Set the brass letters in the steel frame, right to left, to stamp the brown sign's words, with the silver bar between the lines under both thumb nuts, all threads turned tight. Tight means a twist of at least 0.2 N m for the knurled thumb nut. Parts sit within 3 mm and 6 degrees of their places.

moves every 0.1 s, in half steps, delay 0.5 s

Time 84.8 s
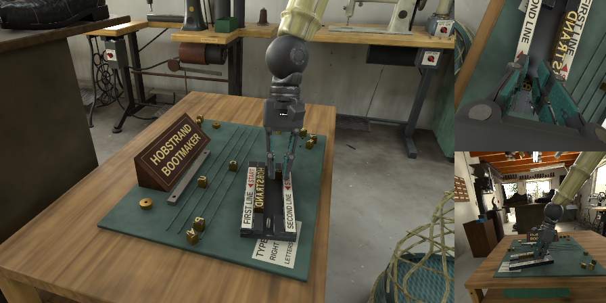C531 R528594390496594466401500511017e580443463

hold
R500484500e506492508
R501468502500500500503e514484516
R505462514500492500500e518484534
R509468529498482499500e515496558
R513474558496466499500
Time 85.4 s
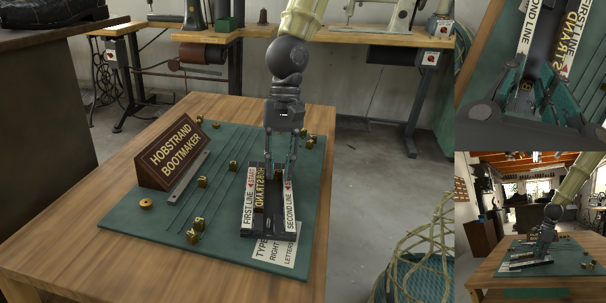C531 R528594390496594466401500511026e580443462

R520482584492450498500
R525490604490440497500
R525496613490434497500e518568652
R524500616493432496500e521570634
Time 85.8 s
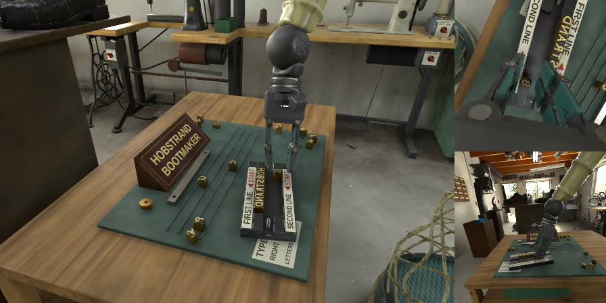C531 R528588391497594466400500509029e583440466

R524500616493430494500e522566610
R524500618493430494500e521558589
R522502616496432493500e518550569
R519514611496436493500
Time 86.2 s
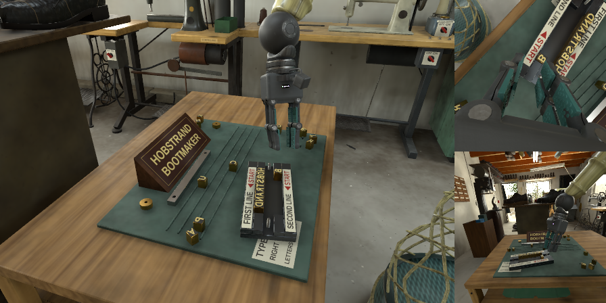C531 R533584411512592462405500470029e587450500

R516528600498442491500
R511532574500458494500
R507528543499474496500
R503516519501486498500
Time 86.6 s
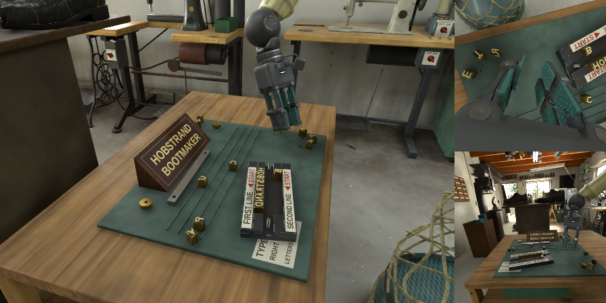C531 R538584436533589468431499427029e592462521

hold
hold
hold
R500516500e495514503
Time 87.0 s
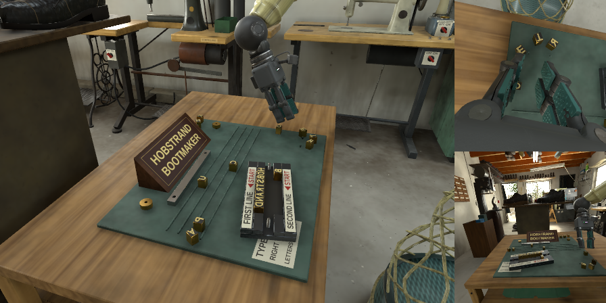C531 R541588453545587480460500408029e593468526

R500530500e491522504
R500530500
R500518500
hold
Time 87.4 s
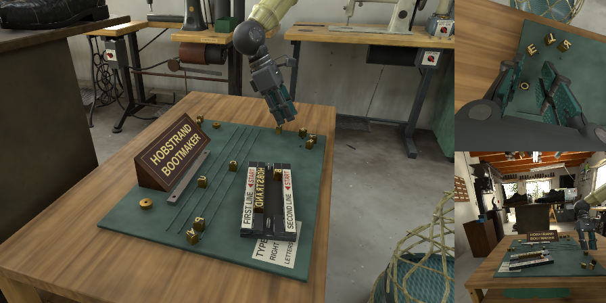C531 R541590456547586482465500406029e592470526

hold
R498500499500500500483
hold
hold
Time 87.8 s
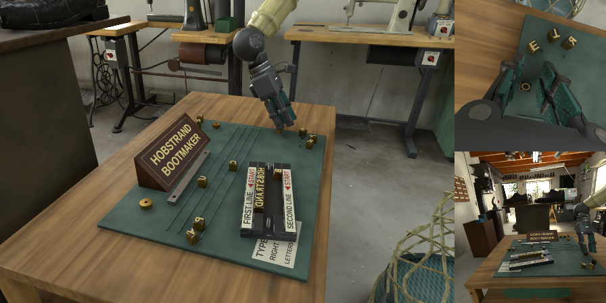C531 R541595456547586483465500406029e590473526

hold
hold
R501500498500500500494
hold
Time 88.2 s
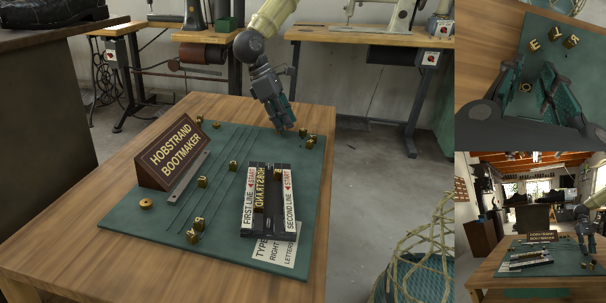C531 R541596456547586483465500406019e590473526

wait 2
R502484501
R501468498
R498454485500508500500
R493450465500518500500e511476497
R487458434500534500500e501480488
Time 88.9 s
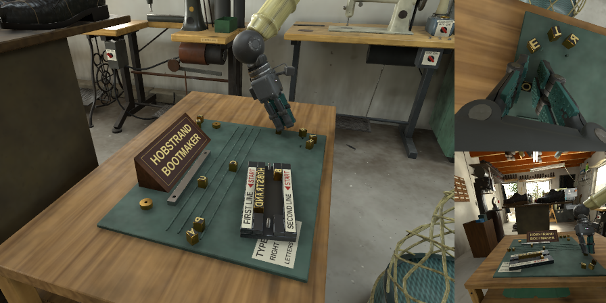C531 R541596456547586483465500406017e590473525

R482470406500550500500e492480477
R479484386498560499500
R478494376498566499500
R474500375498570499500e479474447
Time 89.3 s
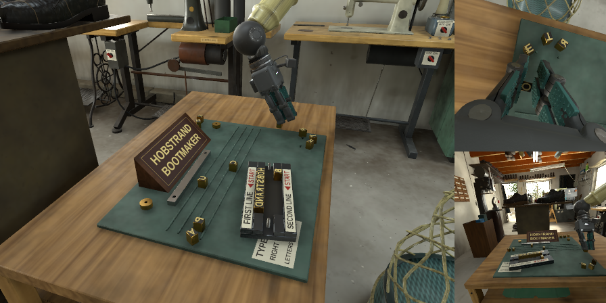C531 R540587452546586480460500409017e592468525

R474500375499570502500e480470438
R474500377499570502500
R475500379499568502500
R473504385499564502500
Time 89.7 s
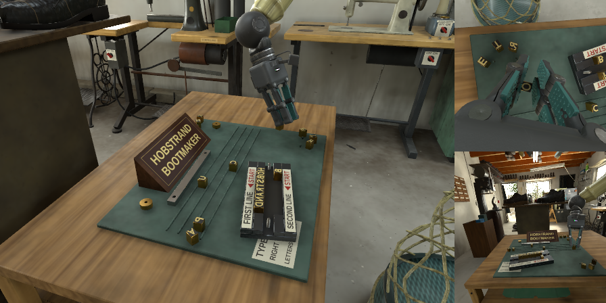C531 R536583430535586463426501433017e589463517

R478510399499558502500
R483512425498544501500
R490510454498528501500
R495506480
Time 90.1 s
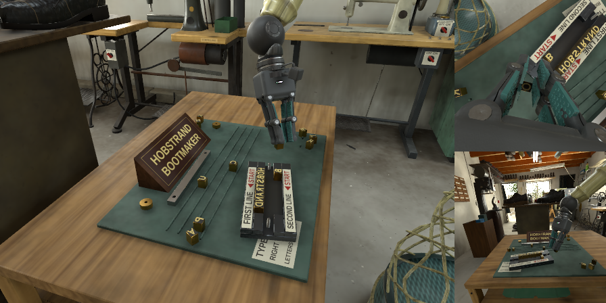C531 R531584403512587452403501477017e584455500

hold
hold
hold
R500514500502500501500
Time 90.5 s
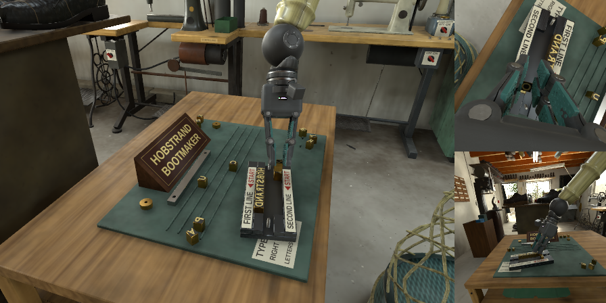C531 R527586387496586450400501510017e581448481

R499528502e487516494
R500530500e485520500
R501522502e489514501
R505512504e496506501
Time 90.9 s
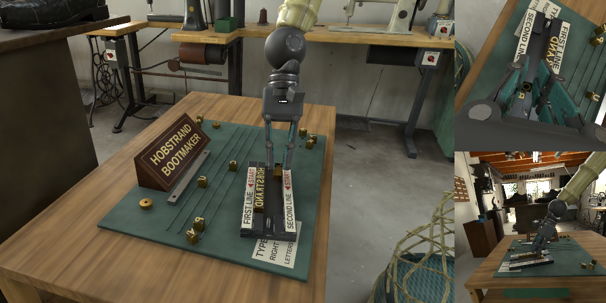C531 R527586386495586450401500511017e580448480

R507506504e499502502
R505506504e499502502
R501506502e498504501
R502504501e498504499
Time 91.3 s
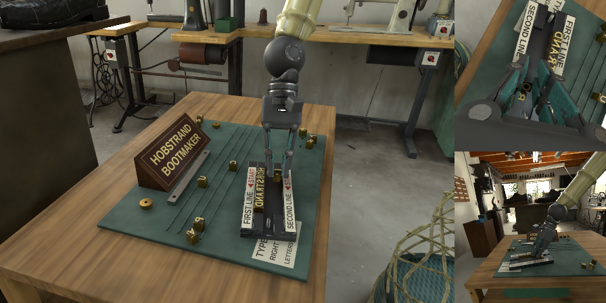C531 R527591386495587450401500511017e578451479

R502504501e499502498
Re499500498
hold
R502504501501502498510
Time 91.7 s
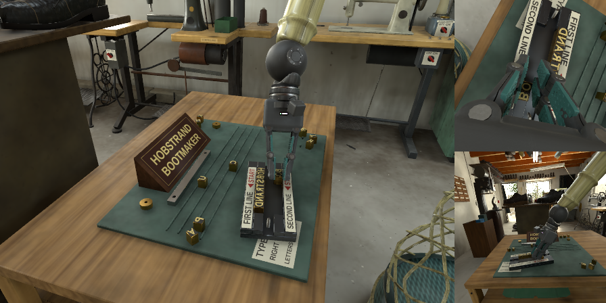C531 R528593387494586450401500511017e577452480

R500502500501502498509
R500500500
hold
hold
hold
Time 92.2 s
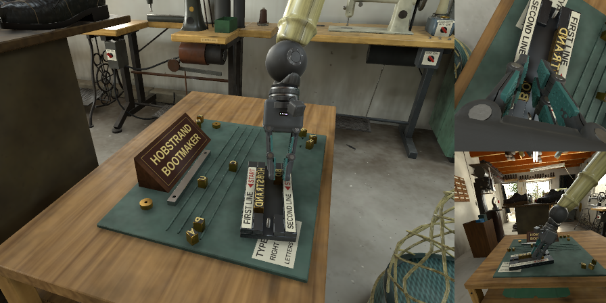C531 R528593387494586450401500511017e577452480

hold
hold
R501484498
R500468500500498500503
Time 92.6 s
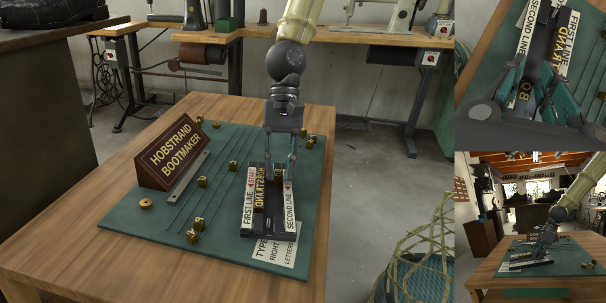C531 R528593387495587450401501512026e577452480

R494456509500496500500
R486456519500492500500
R473460538500486500500e515504550
R460468555500480500500e509524567
R446480576500474500500e502542575
R437490586500468500500e494556573
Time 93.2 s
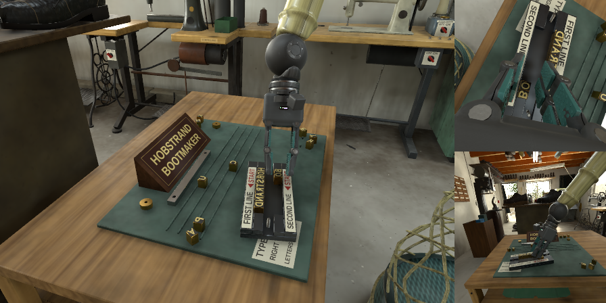C531 R527587388495587450401501510029e580448481

R433496592500464500500e490564566
R433500594500464500500e488564553
R435500594500466500500e485562539
R433500594500466500500e482560526
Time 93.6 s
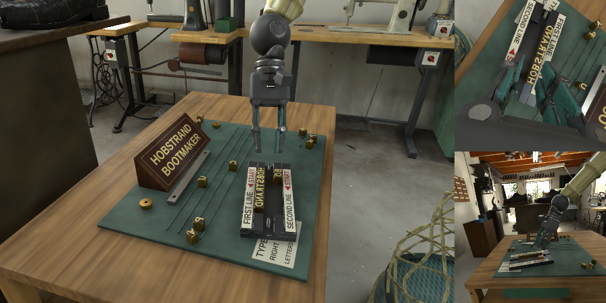C531 R519580399502587450400500496029e582452493

R433500594502466501500e479560515
R433502594502466501500
R433508594500466500500
R436516590500466500500
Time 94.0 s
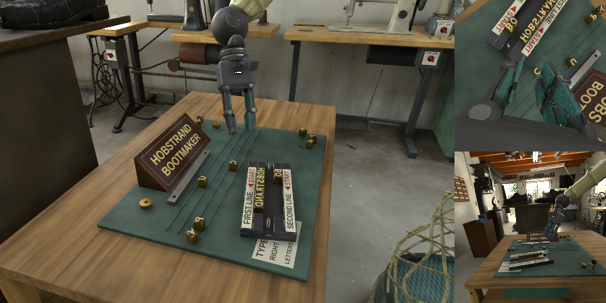C531 R506580417514586452404500473029e581463504

R443532580502470501500
R452544563502476501500
R468544543502484501500
R481534526502490501500
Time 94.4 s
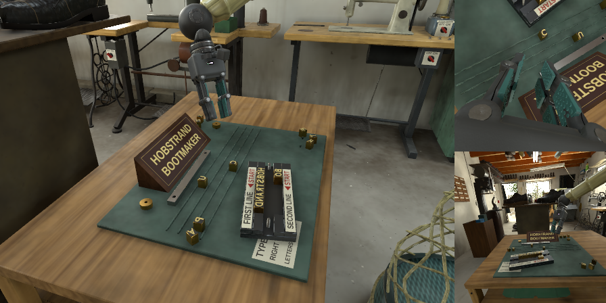C531 R490580440527586457415500447029e575479508

R492522508e492520492
Re498508499
hold
hold
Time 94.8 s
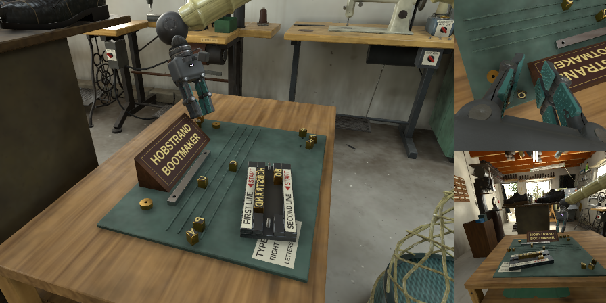C531 R479588455535586462426500432029e568493503

hold
hold
R498516501499498502496
R495530503
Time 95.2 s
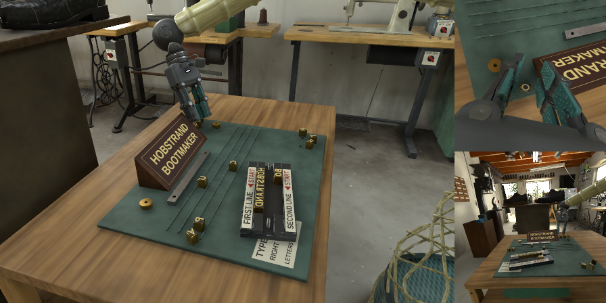C531 R478590456535586464428500431029e567496502

R496532501
R498520499
R499516502
R499516502502500499487
hold
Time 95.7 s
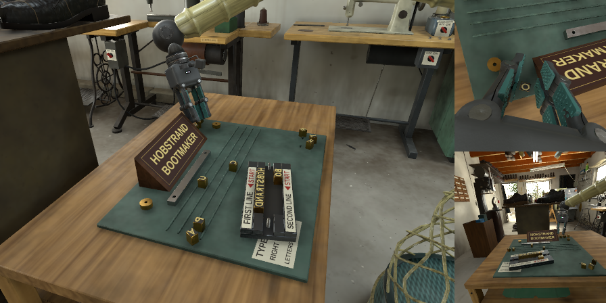C531 R478594457535586464428500430025e567498502

R499512502
hold
R499512502502502501494
hold
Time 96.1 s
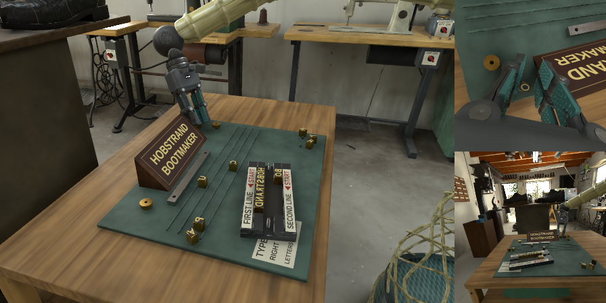C531 R478595456535586463429499430017e566499502

hold
R499496502
R499480502
R507460491502504499500
R515448477502508501500e515458512
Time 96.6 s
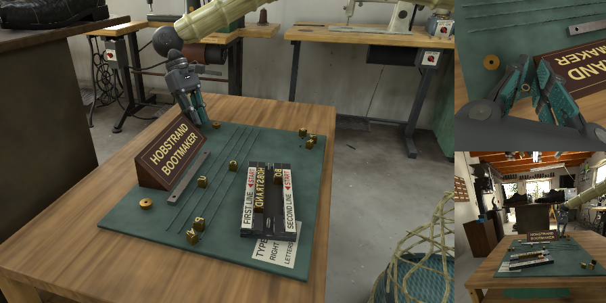C531 R478595456535586463429499430017e566499502

R527452455500514500500
R540462438500520500500
R554476417500526500500
R562486403498532499500e529440516
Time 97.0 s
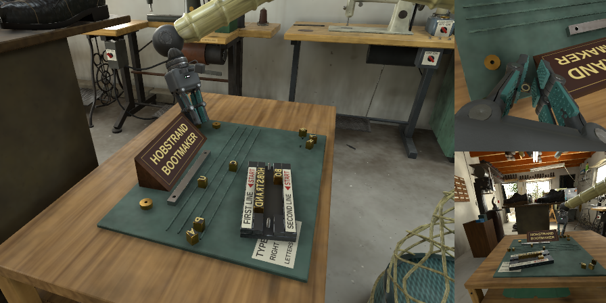C531 R478594457535586463428500430017e567497502

R565494398498534499500e526444509
R566498396498536499500e523446500
R568500396498536499500
R568498394498534499500
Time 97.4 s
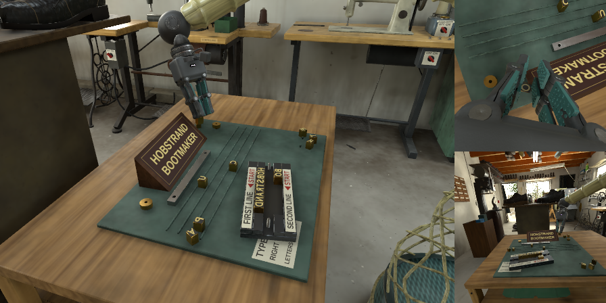C531 R485584446530587460420500440017e572482505

R566498396500534500500
R565500398500536500500e508440448
R565502398500534500500e506442439
R564502401498534499500
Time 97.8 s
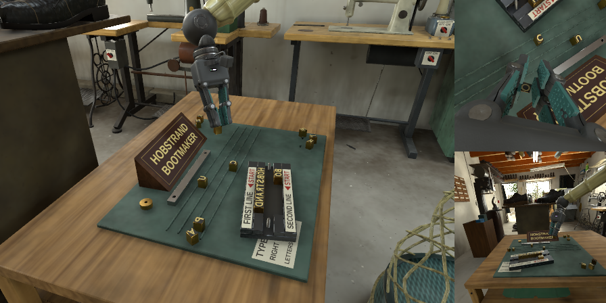C531 R499582424519587454407500462017e577470505

R557508414498530499500
R546510430500524500500
R530510452500516500500
R519508470500510500500
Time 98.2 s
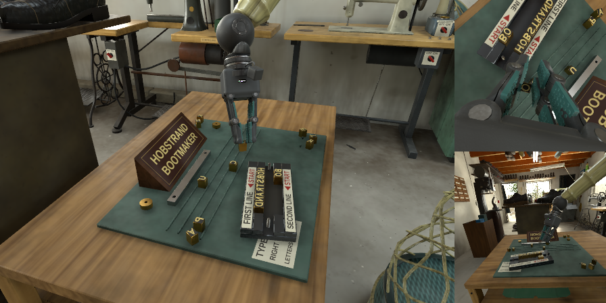C531 R511582404508587451401500484017e579460497

R510504486
R503500497
hold
hold
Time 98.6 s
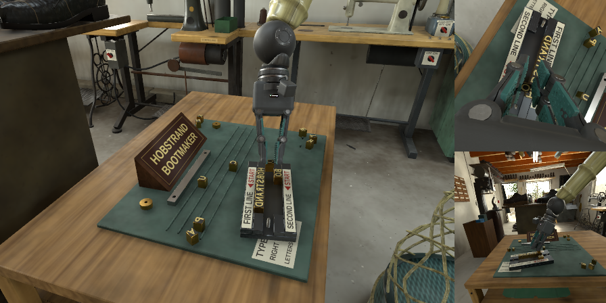C531 R524584385496587450400500508017e580448478

R500514500
R500526500
R500528500
R502522501
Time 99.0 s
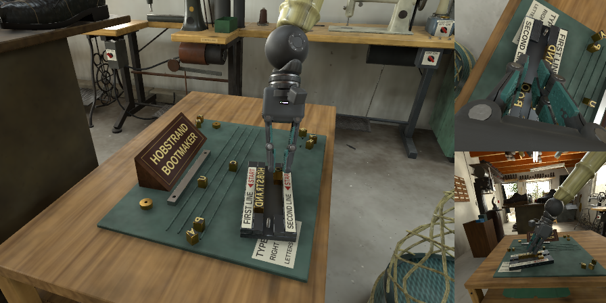C531 R526585382494587450401500511017e580447477

R505514504
R507508506
R505504504
R504506501
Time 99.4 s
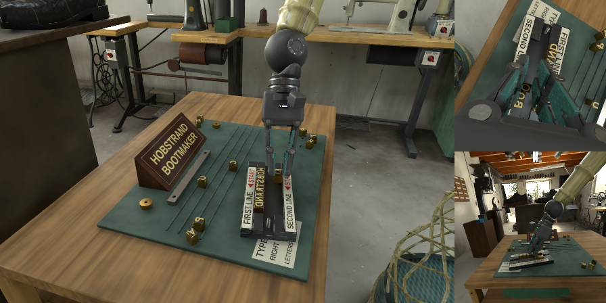C531 R526589382495587450401500511017e578450476

hold
hold
R500504500501500498510
R501502498501500498509
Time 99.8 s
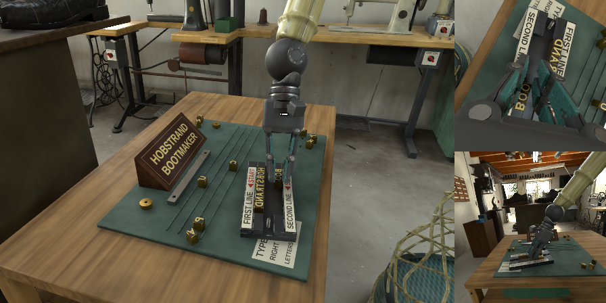C531 R527591383494586450401500511017e577451476

R501500498
hold
R500498500
hold
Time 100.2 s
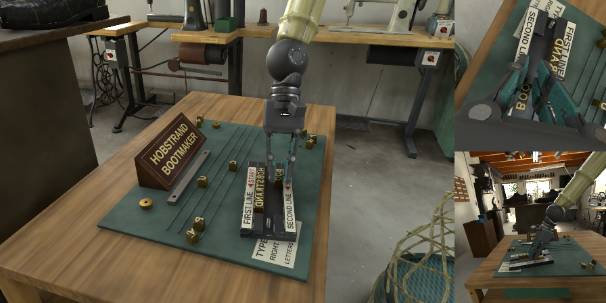C531 R527592383494586450401500511017e577451477

hold
hold
R500484500
R502470501500500500503
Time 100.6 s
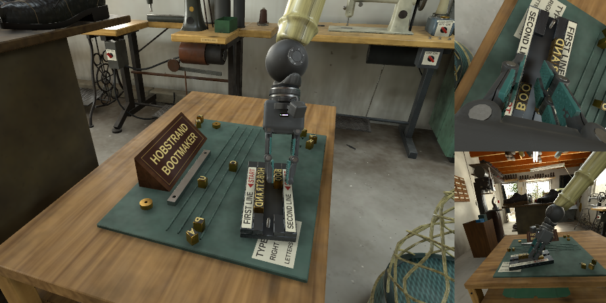C531 R527592383495587450401500511026e577451476

R508466510500498500500e519482522
R516474525498496499500
R529482554496492501500
R543486576494488500500
R554492590492486500500
R557498596492484500500e548530634
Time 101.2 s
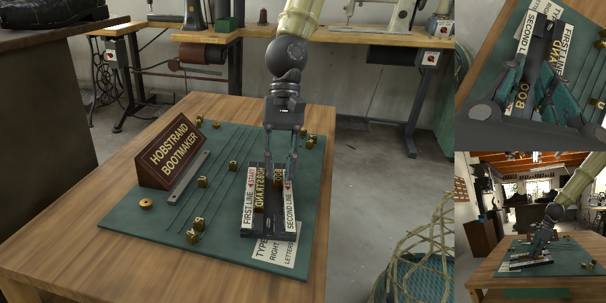C531 R527588383495587450401500511029e579448478

R558500599492484498500
R559500601490484497500
R558498599490484497500
R555502600492484498500e575542614
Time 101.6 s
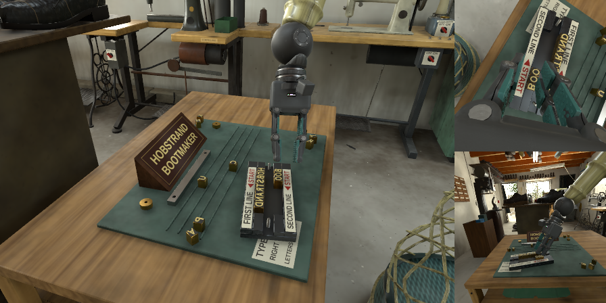C531 R535584395498585447400500504029e587449498

R553514593492484498500
R550526584494486498500
R537532562496490499500
R521528537497492497500
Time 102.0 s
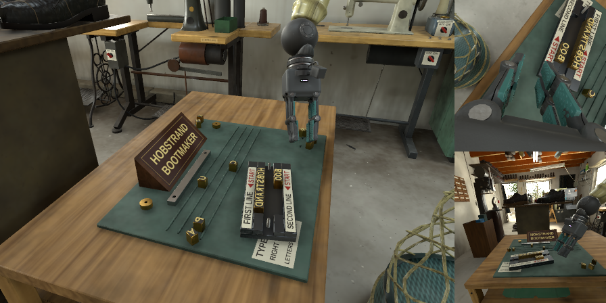C531 R545583414503581442400500494029e596455519

R508518517
hold
R502500501502500501500
hold
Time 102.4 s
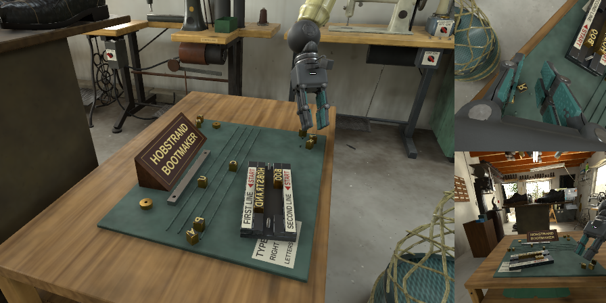C531 R558587436511577437401500483029e613466543

R501500498
hold
hold
hold
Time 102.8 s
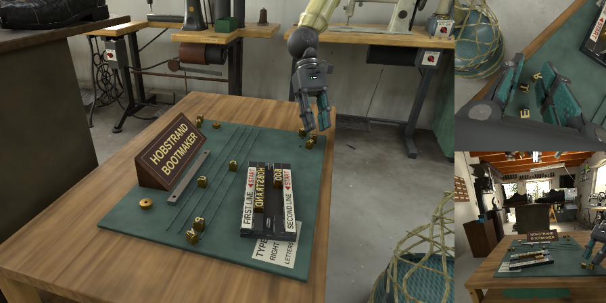C531 R560590439513576437402500480029e614468545

hold
hold
R499504498
R500508500
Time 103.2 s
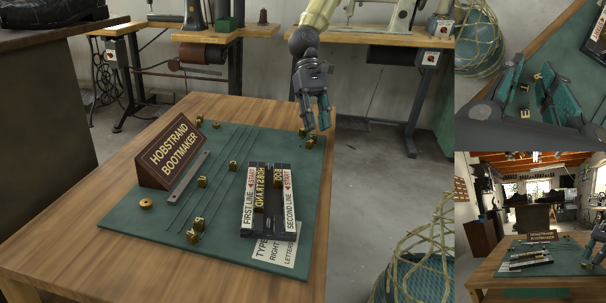C531 R560590439513577437402500480029e614468545

R500512500
R500512500
R501514498e496516507
R501516498e496518507
R500516500e495512503
R500512500e494506498
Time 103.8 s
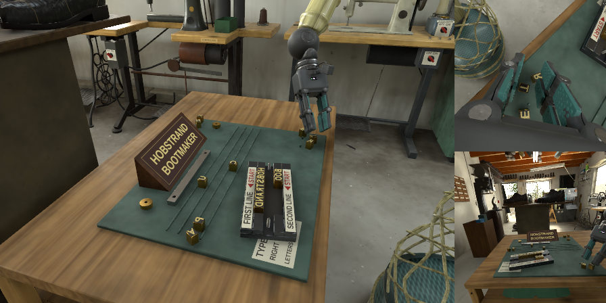C531 R560591439513577437402500480029e613469545

Re498502499
hold
R500500500500502500483
hold
